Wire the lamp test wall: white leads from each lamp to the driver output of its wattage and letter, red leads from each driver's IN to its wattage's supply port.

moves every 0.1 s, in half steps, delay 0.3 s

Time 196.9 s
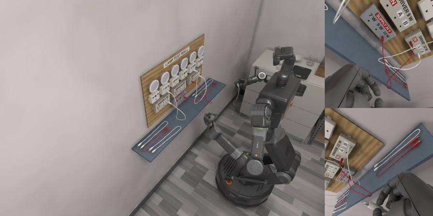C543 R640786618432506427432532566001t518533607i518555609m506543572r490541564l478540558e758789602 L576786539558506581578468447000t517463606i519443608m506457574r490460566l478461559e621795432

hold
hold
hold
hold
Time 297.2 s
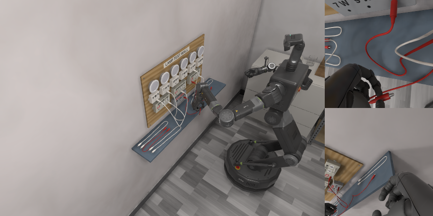C543 R673786655430506429434533568009t518530607i518564608m507543574r490541566l478539560e786794629 L557802566549587495587452509000t518466607i521446609m507455562r490456556l478458551e588760500

L492484500524456491500
L490480500529448489500t503487493
L490478500529448489500
L488478499529446489500
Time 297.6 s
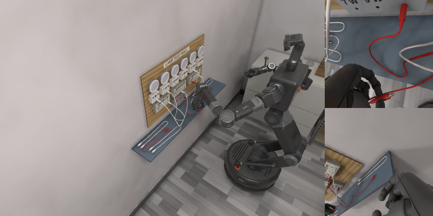C543 R673786655430506429434533568009t518530607i518564608m507543574r490541566l478539560e786794629 L557800566550586505585450516000t518466607i521446609m507455562r490456556l478458551e589760498

L490480502529446489500
L490482502529446489500
L490484504529446489500e518490461
L488486505529446489500
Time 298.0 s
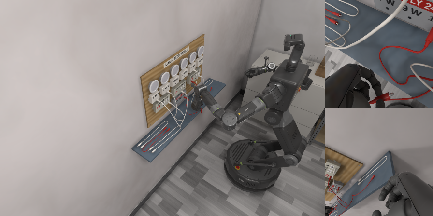C543 R673786655430506429434533568009t518530607i518564608m507543574r490541566l478539560e786794629 L555796567548579539573440533000t518466607i521446609m507455562r490456556l478458551e591760491

L486486505529448489500
L486486507527452489500
L479486513522458491500
L461486526514472495500
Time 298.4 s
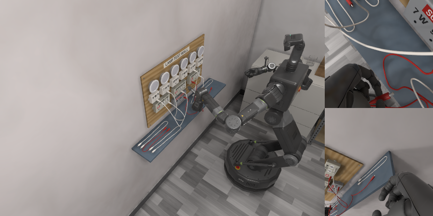C543 R673786655430506429434533568009t518530607i518564608m507543574r490541566l478539560e786794629 L552792569533565568554428543000t518466607i521446609m507455562r490456556l478458551e595758484

L440488541
L428494553
L429504555
L442514545t504485491i500513491
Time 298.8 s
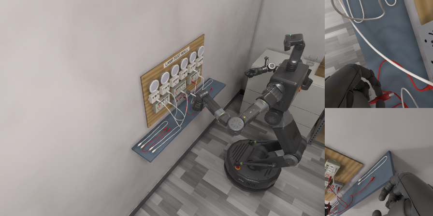C543 R673786655430506429434533568009t518530607i518564608m507543574r490541566l478539560e786794629 L547790571515552584537418544000t518466607i521446609m507455562r490456556l478458551e596759482

L452520534t501484491i501515490
L461528520t501482490i501517488
L469530513t501483491i503516489
L482522505t501488494i503512493m500500499r500500499l500500499
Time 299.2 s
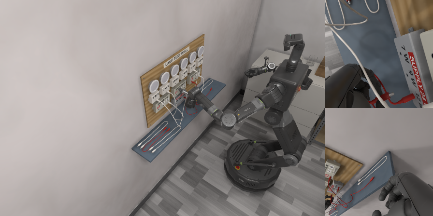C543 R673786655430506429434533568009t518530607i518564608m507543574r490541566l478539560e786794629 L534790581515552584536418544000t519465607i521446609m507455562r490456556l478458551e590763497

L494510504i502511493
hold
Lm500500501
hold
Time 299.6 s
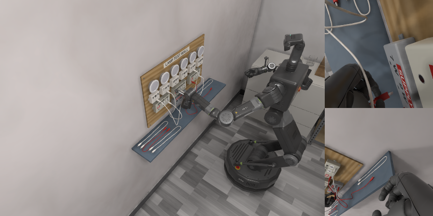C543 R673786655430506429434533568009t518530607i518564608m507543574r490541566l478539560e786794629 L528795584515552584537418544000t518465607i519446609m507455562r490456556l478458551e589765504

hold
hold
hold
hold
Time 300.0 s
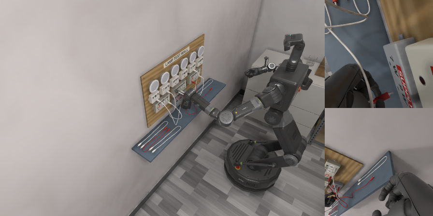C543 R673786655430506429434533568009t518530607i518564608m507543574r490541566l478539560e786794629 L528795584515552584537418544000t518465607i519446609m507455562r490456555l478458550e589765504

hold
L490502506
L480502509500502500500
L477502513
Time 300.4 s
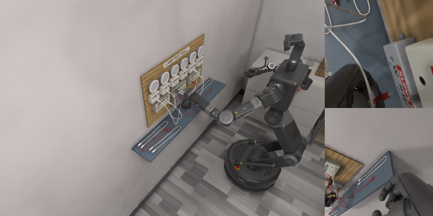C543 R673786655430506429434533568009t518530607i518564608m507543574r490541566l478539560e786794629 L528795584515552584537418544000t518465607i519446609m507455563r490456555l478458550e589765504

L483498511502498502500
L490498506504492506500
L492494502508486508500t502486493i503513491r500500501l500500501
L490494504t502484491i503515489
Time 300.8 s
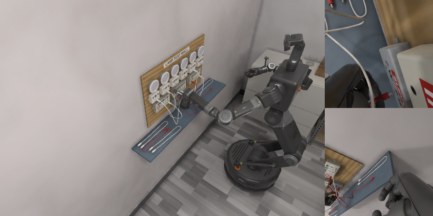C543 R673786655430506429434533568009t518530607i518564608m507543574r490541566l478539560e786794629 L525796585516552584537418544000t518465607i519446609m507455563r490456555l478458550e588765507

L488494507t503482490i504517488
L485494513t503480488i504519486
L483492517t505479487i505520485l501500500
Lt505478486i505521483
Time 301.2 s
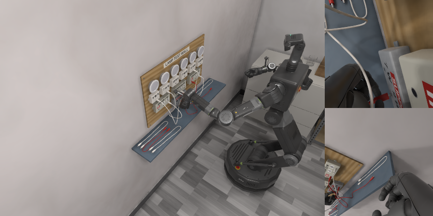C543 R673786655430506429434533568009t518530607i518564608m507543574r490541566l478539560e786794629 L524796585509550586537418544000t516465607i519445609m507455563r490457556l478458551e589766506

L485492513
hold
hold
L491494512
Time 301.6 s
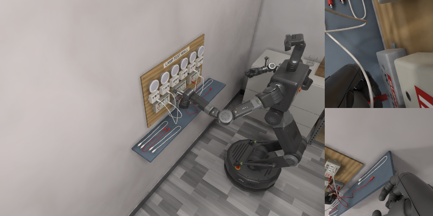C543 R673786654430506429434532567009t518530607i518564608m507543574r490541566l478539560e786794629 L522795586508550586537418544000t514464606i518445610m507455563r490457556l478458551e588765508

hold
hold
L491492514
L491490516
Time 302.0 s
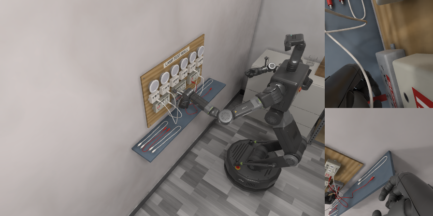C543 R673786654430506429434533568009t518530607i518564608m507543574r490541566l478539560e786794629 L522795586508550586537418544000t513464606i518445610m507455563r490457556l478458551e588765508

hold
L491492518
hold
L493492512
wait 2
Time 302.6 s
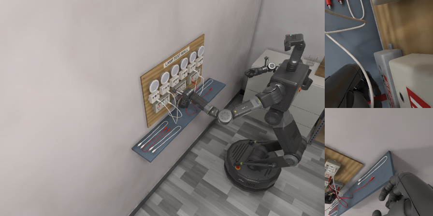C543 R673786655430506429434533568009t518530607i518564608m507543574r490541566l478539560e786794629 L521795587508550586537418544000t513464606i518445610m507455563r490457556l478458551e588765509

hold
L502494504502500502500
L508496496
hold
L506496498
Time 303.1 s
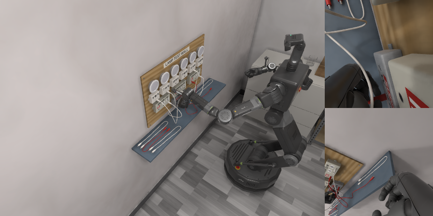C543 R673786655430506429434533568009t518530607i518564608m507543574r490541566l478539560e786794629 L521795587508550586537418544000t513464606i518445610m507455563r490457556l478458551e588765509

hold
hold
Lt504481488i504519485m500501501r500501500
Lt503490494i502509492m500501505r500501502l500500502
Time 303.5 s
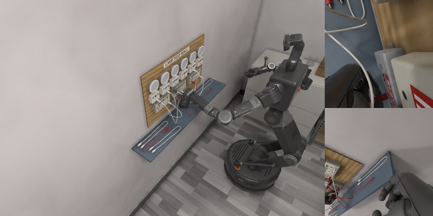C543 R673786655430506429434533568009t518530607i518564608m507543574r490541566l478539560e786794628 L522795587508550587537418543000t516464607i519445610m507455563r490457556l478458551e588766507

Lt502502499i500496497m500501506r500501505l501503505
Lt501506500i499491498m500501507r500502506l501504506
Lt501507501i499491499m500500504r500501504l501502506
hold
Li500499500m500500504r500500502l500500502
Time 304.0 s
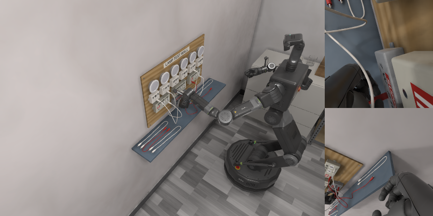C543 R673786655430506429434533568009t518530607i518564608m507543574r490541566l478539560e786794628 L522795587508549587538418543001t517465606i518442607m507456568r490458560l479460554e588766507

Ll500500501
L502496492t500499500r500500502
L507488474r500500502
L524484453e513488441
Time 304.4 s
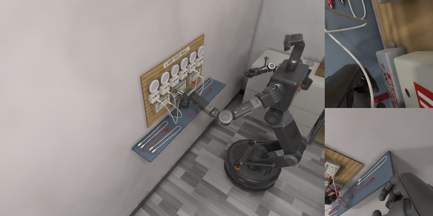C543 R673786655430506429434533568009t518530607i518564608m507543574r490541566l478539560e786794629 L523795586508549587538418543010t518471607i518435607m507456573r490459563l479461559e588766506

L551484436r500501501
L581488424
L602490412
L616492415500502500500
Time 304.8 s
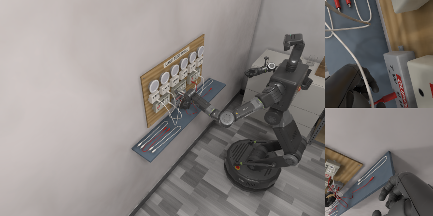C543 R673786655430506429434533567009t518530607i518564608m507543574r490541566l478539560e786794628 L525793581508549587538418543009t518470607i518436607m507456574r490459566l479461559e589765502

L625494431498506504500
L621498471497518512500
L607502517493534522500
L592508556493546530500
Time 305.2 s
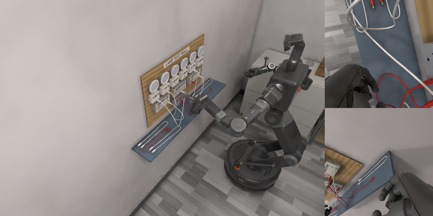C543 R673786655430506429434533567009t518530607i518564608m507543574r490541566l478539560e786794629 L545791564507550587538419544009t518470607i518436607m507456574r490460566l479461559e599757476

L583510578490550536500
L582512586492550538500e484586539
L582508590492550538500e480590555
L580510592492550538500
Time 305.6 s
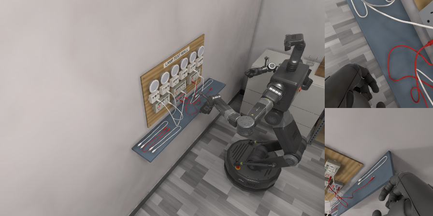C543 R673786655430506429434533568009t518530607i518564608m507543574r490541566l478539560e786794629 L566792568518555581560428536009t518470607i518436607m507456574r490460566l479461559e605742466

L578510594490550538500
L572514595490550538500
L568514599490550538500
L564516603492550538500
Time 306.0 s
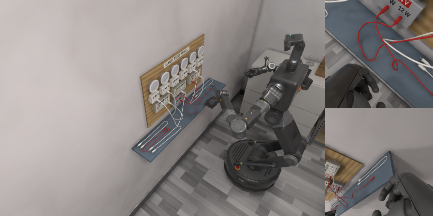C543 R673786655430506429434533568009t518530607i518564608m507543574r490541566l478539560e786794629 L582795584528566570584448515009t518470607i518436607m507456574r490460566l479461559e601760475

L559518607492550538500
L553520608492550538500
L547520610490550538500e489526614
L537520610490548536500e489512608
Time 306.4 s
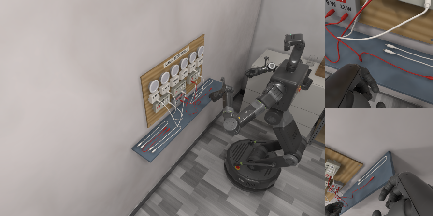C543 R673786655430506429434533568009t518530607i518564608m507543574r490541566l478539560e786794629 L593798600531576557594469491009t518470607i518436607m507456574r490460566l479461559e597775494

L519522607493546534500e492502600
L487530606495534526500e496500588
L447536604497518514500e500496580
L426534591
